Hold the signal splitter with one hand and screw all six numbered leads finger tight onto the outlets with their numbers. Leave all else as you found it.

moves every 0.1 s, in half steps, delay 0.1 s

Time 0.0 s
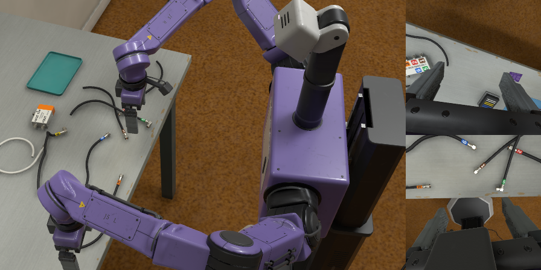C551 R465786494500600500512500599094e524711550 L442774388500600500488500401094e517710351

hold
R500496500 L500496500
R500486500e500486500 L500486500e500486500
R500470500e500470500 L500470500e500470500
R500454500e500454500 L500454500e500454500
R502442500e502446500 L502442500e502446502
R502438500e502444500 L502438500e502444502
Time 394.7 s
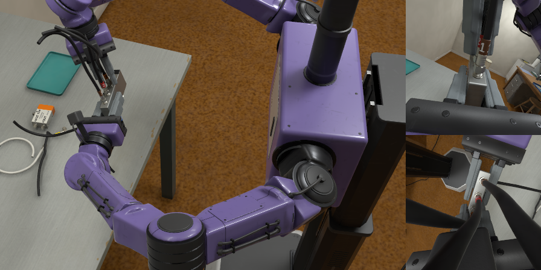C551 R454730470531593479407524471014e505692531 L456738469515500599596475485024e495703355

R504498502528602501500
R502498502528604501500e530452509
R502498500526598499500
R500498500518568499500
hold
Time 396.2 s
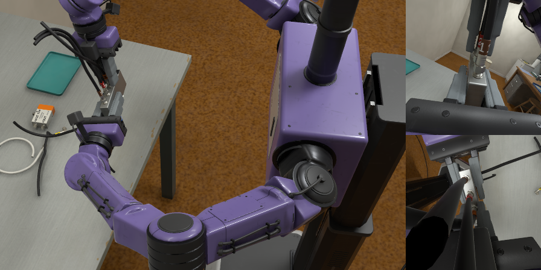C551 R454730471522595479404525513016e508687534 L456738469515500599596475485024e495703355

R502500498484432501500
R502500498492466500500
hold
hold
hold
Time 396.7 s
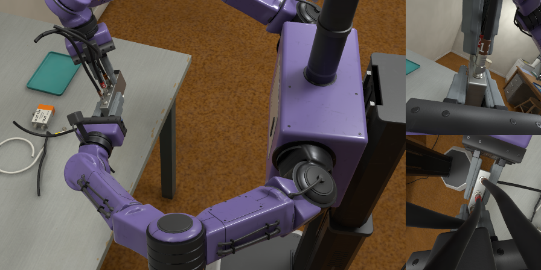C551 R454730471531593480409524467016e505692530 L456738469515500599596475485024e495703355

hold
R502500498510534500484e509492514
R502500498518570501500
R504500500524596501500
R504500502526602501500e529456521
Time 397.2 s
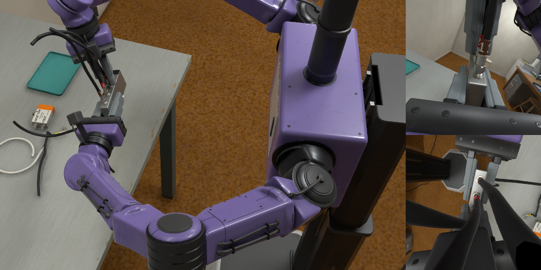C551 R454730470528594479404525484011e506690532 L456738469515499599596475485024e495703355

R504500500526604499500
R502500498526598499500
R502500498518568499500
R502500500510534500500
hold
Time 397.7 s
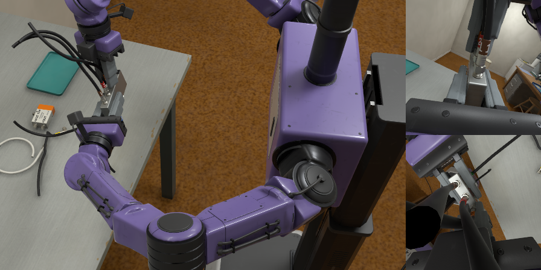C551 R454730470513598482419521555011e512680534 L456738469516499599596475485024e495703355

hold
hold
hold
R502500498492464498510
R502500498482430499505e474540505
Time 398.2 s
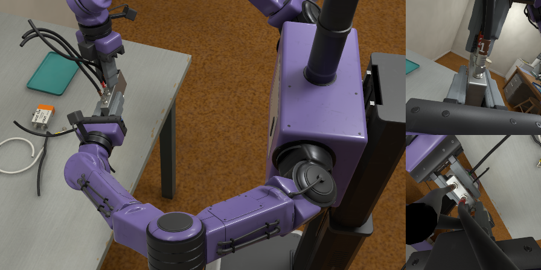C551 R454730471512598483422520559011e513680534 L456738469516500599596475485024e495703355

R500500500476404499500
R498502502474398501500
R500502502474396501500
R502500500474402501500e469546475
R502500498482430501500
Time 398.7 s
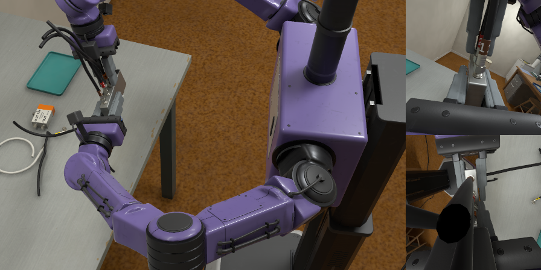C551 R454730471525594478403525498016e507688533 L456738469515500599596475485024e495703355

hold
hold
hold
hold
hold
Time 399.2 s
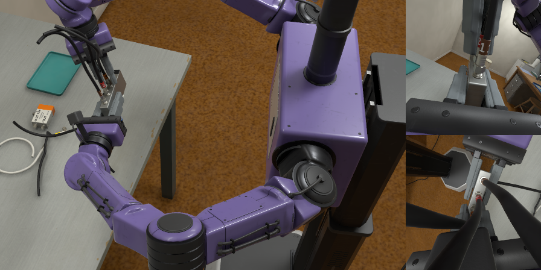C551 R454730471531593479409523466016e504693531 L456738469515500599596475485024e495703355

R502500498512534499484
R502500500520570499500
R502500500526596499500
R504498500528602499500e529456517
R504498500528604499500
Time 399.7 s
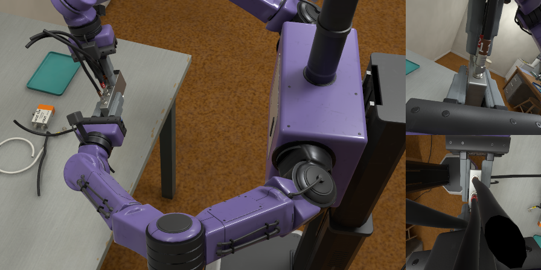C551 R454730470525595479403525500011e507688533 L456738469516499599596475485024e495703355

R502500500526598499500
R502500500518568499500
R502500500510536500500
hold
hold
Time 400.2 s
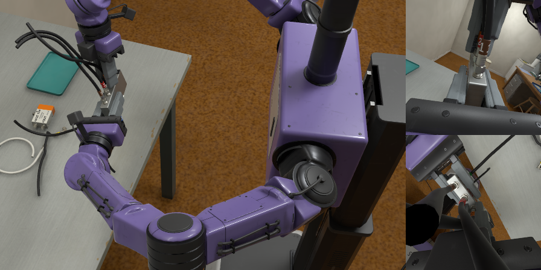C551 R454730470512598483421520558011e512680534 L456738469516499599596475485024e495703355

hold
hold
R502500498492464500510
R502500500484428499505e478538505
R502500500476402499500
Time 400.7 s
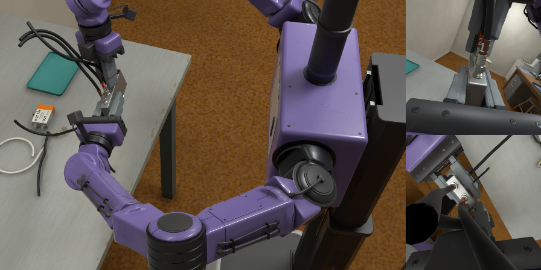C551 R454730471513598482420521556011e512680534 L456738469516500599596475485024e495703355

R498502502474398499500
R500502500472396499500
R500500500474402501500e469544473
R502500498482430501500
hold
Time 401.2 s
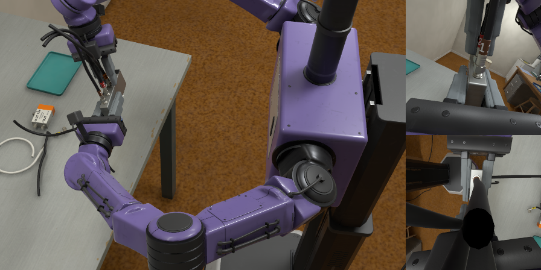C551 R454730471528594479405525482016e506690532 L456738469515500599596475485024e495703355

hold
hold
hold
hold
R500500500510534502484
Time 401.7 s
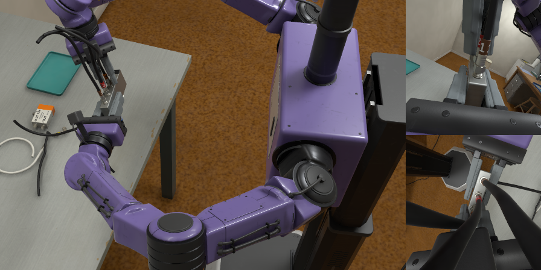C551 R454730471532593480409524467016e504692530 L456738469515500599596475485024e495703355

R500500500520568501500
R502498502526594501500e525460525
R504498502528602499500
R502498500526604501500
R502498500526598501500
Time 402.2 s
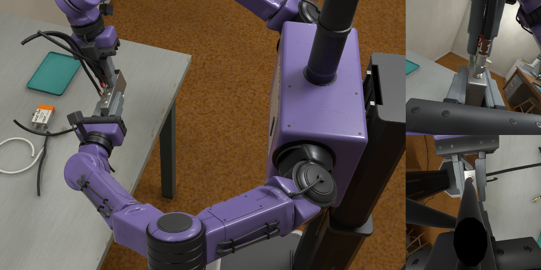C551 R454730471521595479404525516011e508687534 L456738469515499599596475485024e495703355

R502498500518568499500e520468495
hold
hold
hold
hold
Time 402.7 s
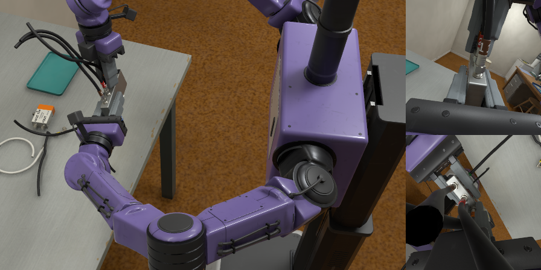C551 R454730470512598483422520559011e512680534 L456738469516499599596475485024e495703355

hold
hold
R502500500492466500510
R502500500484430499505
R500500502476404499500
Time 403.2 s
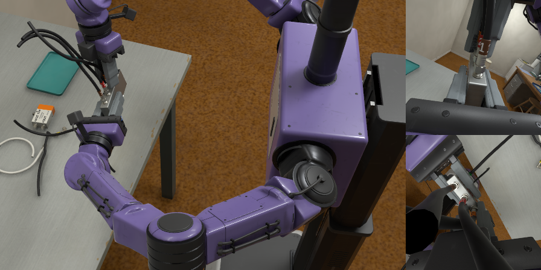C551 R454730470513598482419520555021e512681534 L456738469515500599596474485024e495703355

R500502500474398499500e468552491
R500502500474396499500
R500502498476402501500
R500500498484432501500
R502500498492466500500
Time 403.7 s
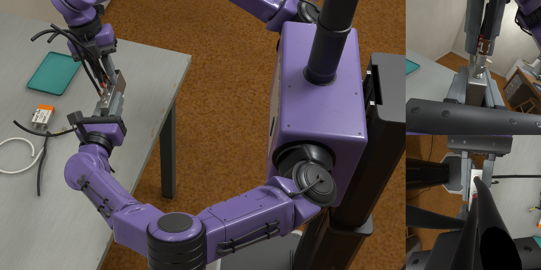C551 R454730471528594479405525481016e505691532 L456738469515500599596475485024e495703355

hold
hold
hold
hold
R500500500502506500484
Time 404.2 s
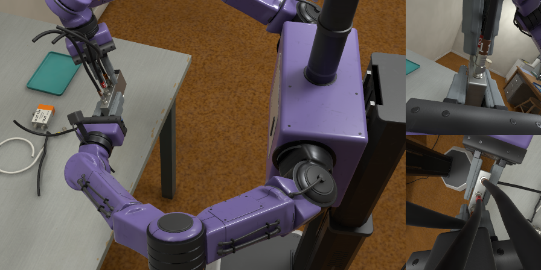C551 R454730471531593480409524466016e504692530 L456738469515500599596475485024e495703355

R500500500510534502500
R502498500518568501500e517476523
R502498500524592501500
R504498500526602499500
R502498500526604499500
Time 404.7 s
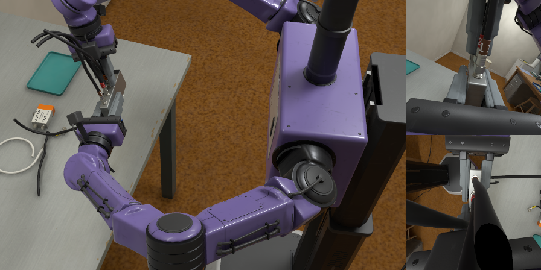C551 R454730470524595479403525500011e507689533 L456738469515499599596475485024e495703355

R502498500526598499500e528454499
R502498500518568499500
R502500500510534500500
hold
hold
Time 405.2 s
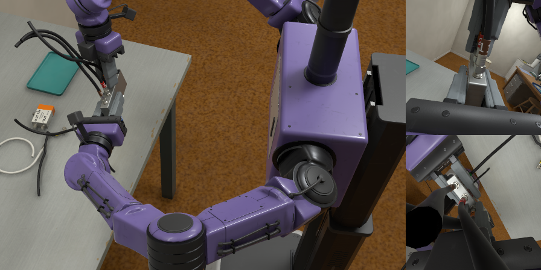C551 R454730470512598483422520559011e512680534 L456738469515499599596475485024e495703355

hold
hold
R502498500492464498510
R502498500482430499505
R500500500476404499500
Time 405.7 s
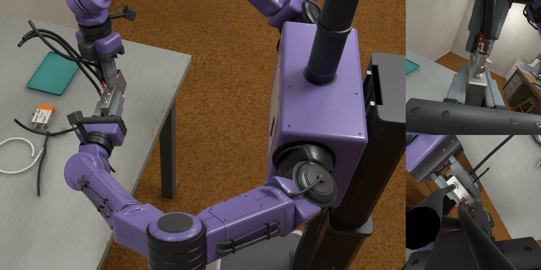C551 R454730470513598482419521556011e512681534 L456738469515499599596475485024e495703355

R500500502474398501500e470550493
R500500500474396501500
R502500500476402501500
R502502498484432501500
R502502500492464500500
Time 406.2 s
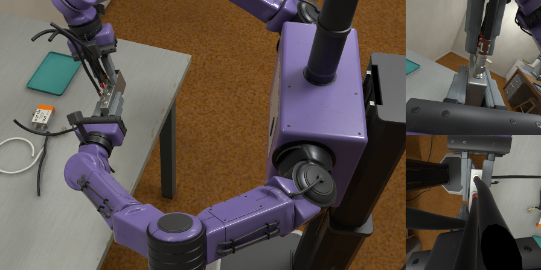C551 R454730471528594479405524482016e506691532 L456738469515500599596475485024e495703355

hold
hold
hold
hold
hold
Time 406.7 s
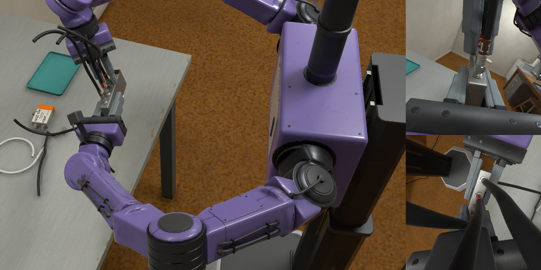C551 R454730471531593480409523466016e505692530 L456738469515500599596475485024e495703355

R500500498510536500484
R500498498518572499500e517476521
R502498500524598499500
R504498500526602499500
R502498500528602499500e530452509
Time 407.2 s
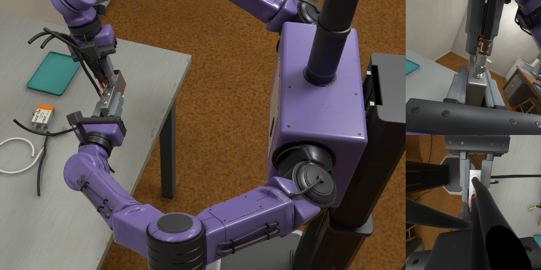C551 R454730470525594478403525500012e507689533 L456738469515499599596475485024e495703355

R502498498526598499500
R502500498518568499500
R502500500510534500500
hold
hold
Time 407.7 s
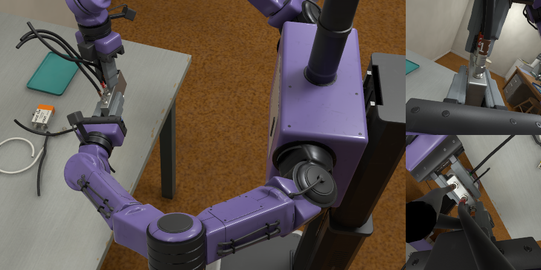C551 R454730470512598483422520559012e512680534 L456738469515499599596475485024e495703355

hold
R502500500500500500500
R502498498500498500510
R502498500492472500504
R500500500484438499500
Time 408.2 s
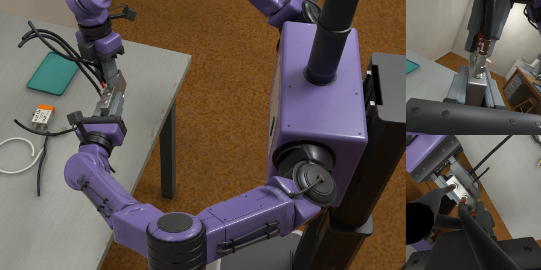C551 R454730470512598483422520559022e512680534 L456738469515500599595474485024e495703355

R500502502478412499500e470550501
R498502502476400499500
R500502500474396501500
R500500498474398501500
R502500498480424501500
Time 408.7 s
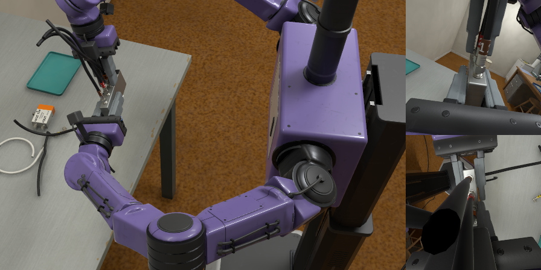C551 R454730471524595479403525501016e507689533 L456738469515500599596475485024e495703355

hold
hold
hold
hold
hold
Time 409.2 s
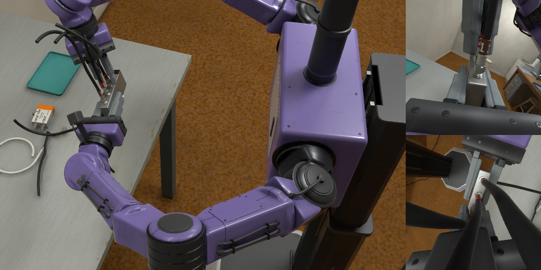C551 R454730471531593479409524467016e505692530 L456738469515500599596475485024e495703355

hold
R502500500510532502484e507492514
R502500500520568501500
R502500500526594501500
R504498500526602499500
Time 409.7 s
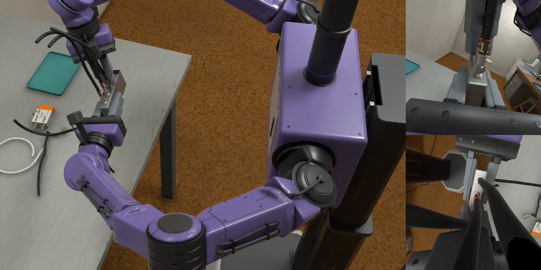C551 R454730470528594479404525484011e506691532 L456738469515500599596475485024e495703355

R504498500526602499500e529452511
R502498500526596499500
R502500500518568499500
hold
hold
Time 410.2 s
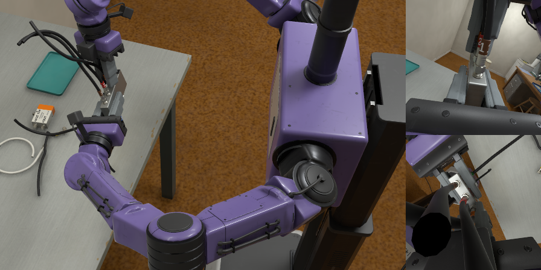C551 R454730471513598482419521555011e512681534 L456738469515499599596475485024e495703355

hold
hold
hold
R502500498492466500510
R502500500484430499505e478538503
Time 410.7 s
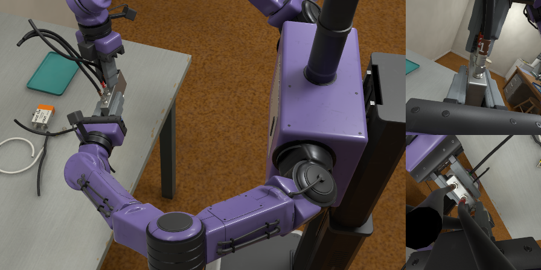C551 R454730471512598483422520559011e512680534 L456738469515500599596475485024e495703355

R500500500476404499500
R498502502474398499500
R500502500474396501500
R502500500476402501500e473544475
R502500498484432501500
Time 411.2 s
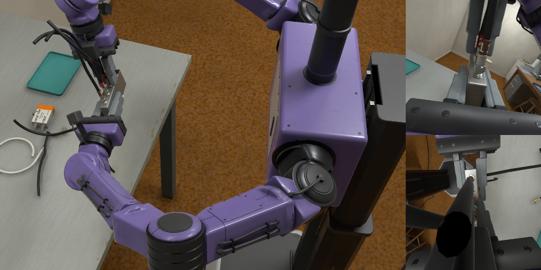C551 R454730471525594479403525497016e507689533 L456738469515500599596475485024e495703355

R502500500492466500500
hold
R502500500
hold
hold
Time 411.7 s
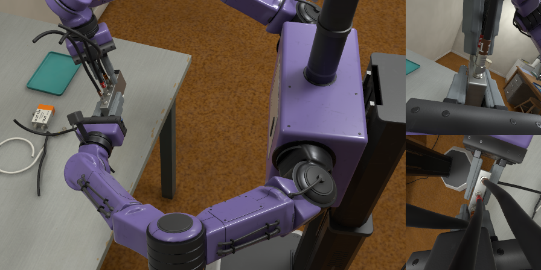C551 R454730471531593480409523466016e504693530 L456738469515500599596475485024e495703355

R500500498510534500484
R500500498518570499500
R502500500526596501500
R502498500528602501500e531456521
R502498500528604501500
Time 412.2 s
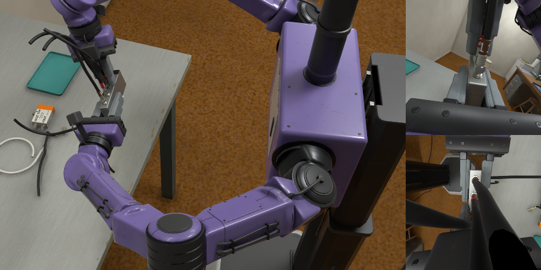C551 R454730470523595479403525508011e508687534 L456738469515499599596475485024e495703355

R502498500526598499500
R502500500518568499500
R502500500508534500500
hold
hold
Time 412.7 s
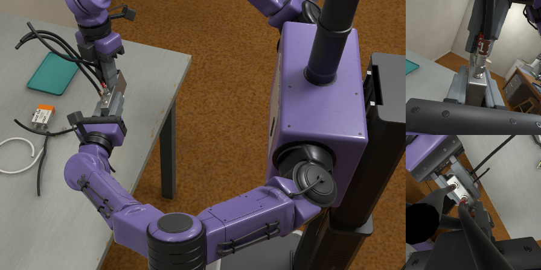C551 R454730470512598483422520559011e512680534 L456738469516499599596475485024e495703355

hold
hold
R502498498492464498510
R502498500484430499505e476538503
R500500502476404499500
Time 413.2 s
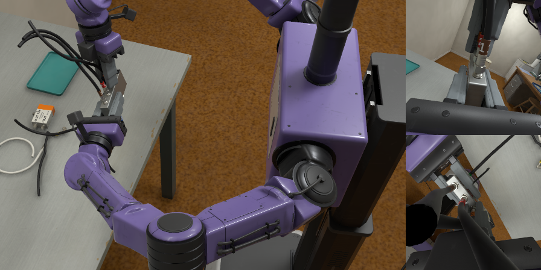C551 R454730470513598482419521556020e512681534 L456738469515500599596474485024e495703355

R498502502474398501500
R500502500474396501500
R500502498476402501500e473544473
R502500498484432501500
R502500500492466500500
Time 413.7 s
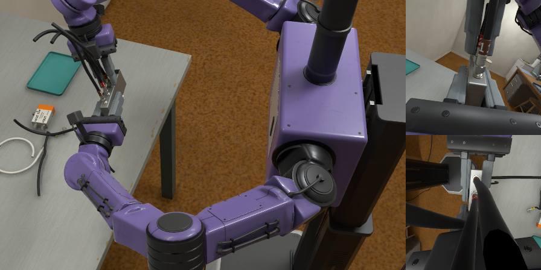C551 R454730471528594479405524482016e506691532 L456738469515500599596475485024e495703355

R502500500498490500500
hold
hold
hold
hold
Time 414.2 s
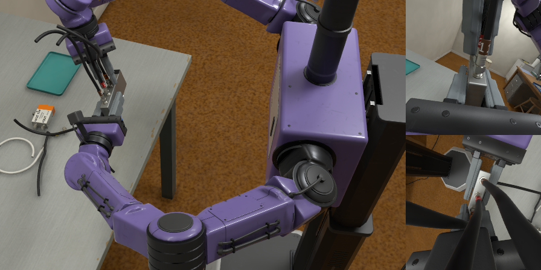C551 R454730471531593480409523467016e504693530 L456738469515500599596475485024e495703355

R502500500510534500484
R502498500520568499500
R502498500526594499500e529460525
R502498500526602501500
R502498500526604501500
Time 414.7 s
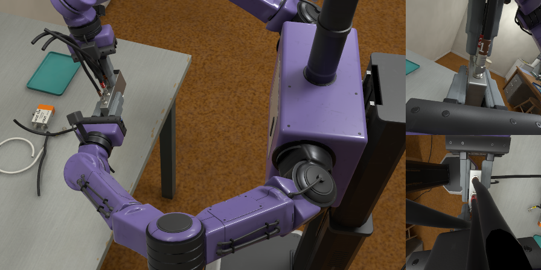C551 R454730470525595479403525499011e507689533 L456738469515499599596475485024e495703355

R502498500526598499500e528454501
R502498500518568499500
R502498500510534500500
hold
hold
